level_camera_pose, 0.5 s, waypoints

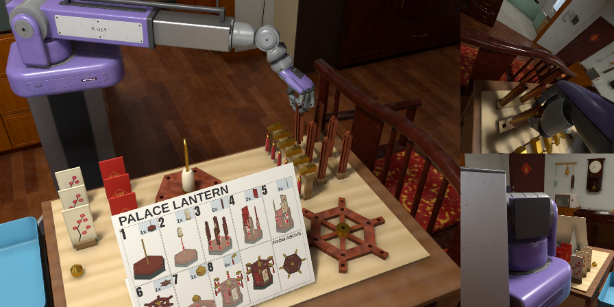R 200 827 1213, -4 99 -9, 90 -1 -44, 9, tips 16 38 123, 22 67 122, 5 58 118, -8 31 78, -18 32 70. Base. Camera 1803, 0 64 77, 100 1 0
R550707553496599491590499456009t500500500i500500500m500500500r500500500l500500500 B500500500

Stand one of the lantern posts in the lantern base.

R535684537512599488598487486000t501515494i499493499m499494498r500500499l501500500
